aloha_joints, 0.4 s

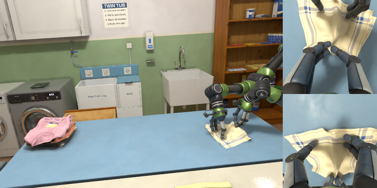R joints -16 45 51 38 -87 106, 688 24 876, -3 -1 -100, 3 -100 1, 70, tips 0 -44 146, 12 42 147, -12 43 147. L joints -20 13 108 27 -88 115, 572 18 914, 32 6 -94, 10 -99 -3, 0, tips 0 11 146, 12 -5 148, -12 -5 146. Torso joints 597. Base. Camera 1191 999 1458, -8 -95 -31, -99 10 -6
[-0.343, 0.232, 1.885, 0.470, -1.536, 2.011, 0.00, 0.000, 0.011, 0.146, 0.012, -0.005, 0.148, -0.012, -0.005, 0.146, -0.280, 0.790, 0.889, 0.671, -1.515, 1.847, 0.55, 0.000, -0.044, 0.146, 0.012, 0.042, 0.147, -0.012, 0.043, 0.147, 0.597, 0.000, 0.000, 0.000]

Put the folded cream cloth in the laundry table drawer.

[-0.343, 0.232, 1.885, 0.470, -1.536, 2.011, 0.00, 0.000, -0.003, 0.140, 0.012, 0.008, 0.142, -0.012, 0.004, 0.142, -0.281, 0.788, 0.870, 0.670, -1.499, 1.833, 0.56, 0.000, -0.044, 0.146, 0.012, 0.042, 0.147, -0.012, 0.043, 0.147, 0.597, 0.000, 0.000, 0.000]
